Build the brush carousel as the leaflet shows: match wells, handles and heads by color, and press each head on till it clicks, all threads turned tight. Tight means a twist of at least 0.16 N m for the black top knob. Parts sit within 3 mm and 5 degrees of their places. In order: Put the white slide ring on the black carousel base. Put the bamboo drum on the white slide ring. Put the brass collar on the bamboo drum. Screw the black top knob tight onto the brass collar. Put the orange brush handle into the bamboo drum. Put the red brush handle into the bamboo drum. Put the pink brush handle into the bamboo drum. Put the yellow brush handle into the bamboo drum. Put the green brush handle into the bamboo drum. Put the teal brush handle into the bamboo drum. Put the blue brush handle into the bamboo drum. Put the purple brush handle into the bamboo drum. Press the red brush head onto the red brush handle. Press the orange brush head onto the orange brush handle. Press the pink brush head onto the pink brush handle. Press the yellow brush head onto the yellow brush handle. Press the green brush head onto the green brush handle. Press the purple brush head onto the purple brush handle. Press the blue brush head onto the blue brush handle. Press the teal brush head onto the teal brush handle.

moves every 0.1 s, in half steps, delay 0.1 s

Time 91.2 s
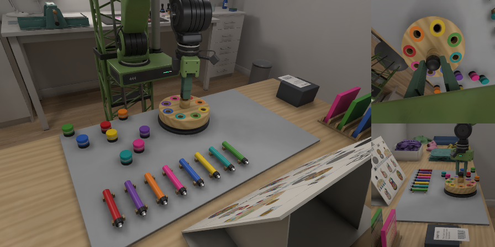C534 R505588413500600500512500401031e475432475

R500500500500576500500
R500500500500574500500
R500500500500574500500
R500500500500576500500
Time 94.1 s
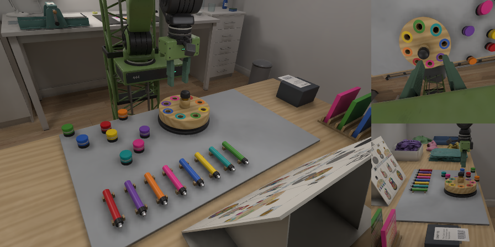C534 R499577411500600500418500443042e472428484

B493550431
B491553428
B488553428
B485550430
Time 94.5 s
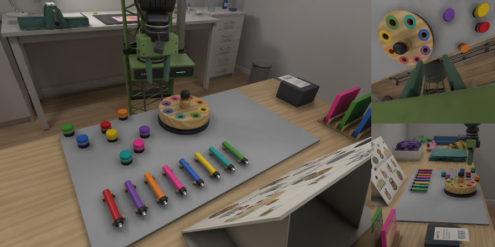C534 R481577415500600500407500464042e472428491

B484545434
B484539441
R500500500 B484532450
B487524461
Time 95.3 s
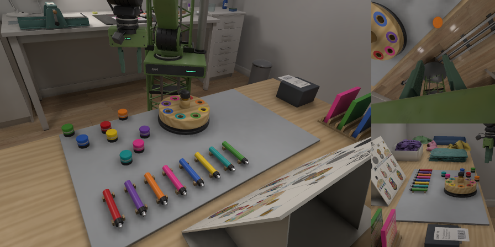C534 R459577430500600500401500490042e471428507

hold
hold
hold
R508504479502498500500
R515510456504494502500
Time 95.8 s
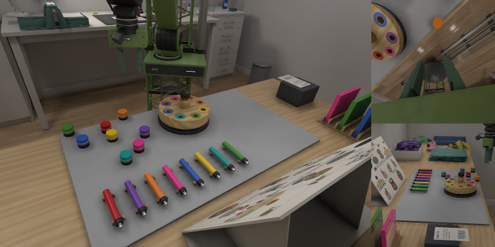C534 R459577430500600500401500490042e471428507

R521518433506490503500
R525518421506490503497
R528522410508488503500
R530522408508488501500
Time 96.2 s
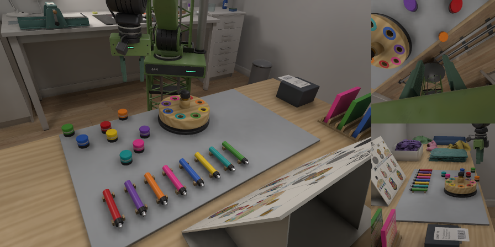C534 R464580416498600504401499484042e473434494

R530522406506488501500
R530522406506488503500
R530522408506488503500
R530522408506488503500
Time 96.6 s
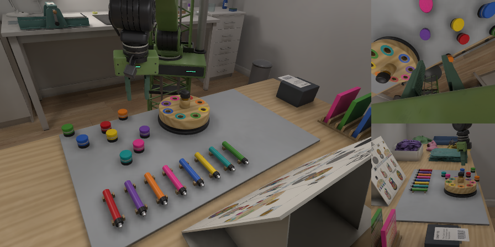C534 R470585395496599511403499474039e477447476

R528522408508488503497
R530522406508488503500
R530522408506488503500
R530522408506488503500
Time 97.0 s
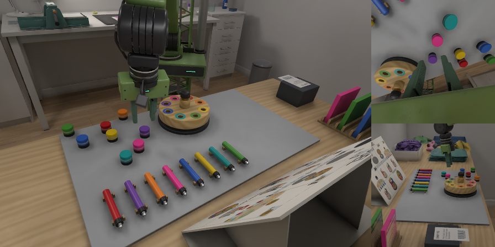C534 R477589375492598517406498465036e482462459

R530524406506488501500
R528522408506488501500
R526520409506488503500
R528522408508488503497
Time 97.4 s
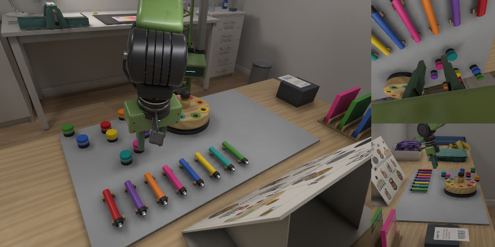C534 R484594354489597521410499456036e487481444

R527524414508488503500
R522524427506490503500
R513524454502494502500
R502526482500496500500
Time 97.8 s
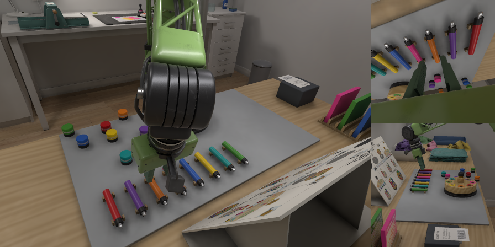C534 R489598337485595526414500449033e492505429

R498514498
R500510500
hold
hold
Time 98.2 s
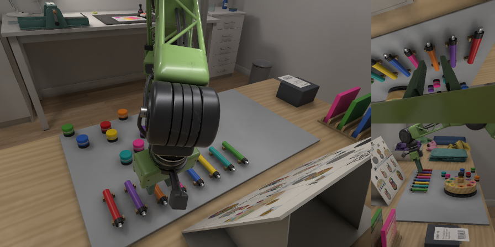C534 R490602333484595526415500447033e493509427

hold
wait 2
R496516504500500500497
R493532509500500500495
R493538511
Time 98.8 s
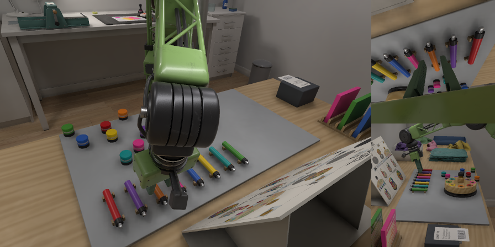C534 R490604333484595526415500447031e493509427

R495532511
R496518504
hold
R500500500
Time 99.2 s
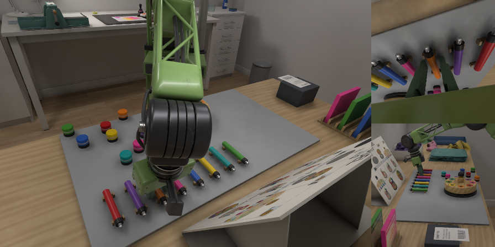C534 R488611335484595526415500447028e492510427

R500500500500498502472
hold
R500500500500500500500
hold
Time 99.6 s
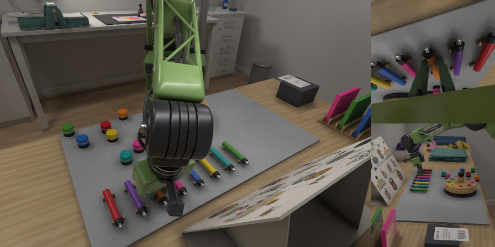C534 R488611335483595526416500447022e492510427

hold
hold
hold
hold
R502476502
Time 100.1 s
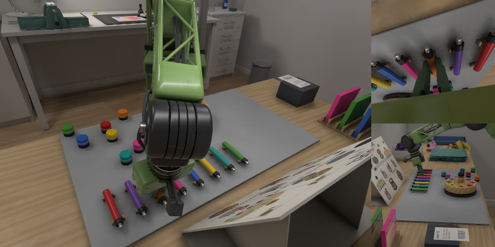C534 R488611335483595526415500447014e492510427

R507454505498500496500
R519450524489496489500
R533464541482494482500
R544464553477494476500
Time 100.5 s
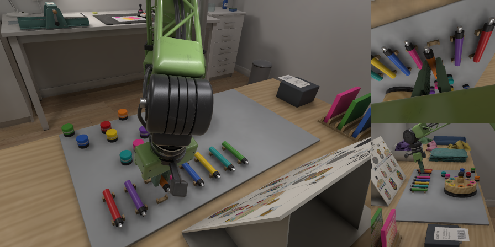C534 R490604337486596523416501446014e492501431

R546466555475492475500
R545464559475492473500
R545466559475492473500
R543466560475492473500
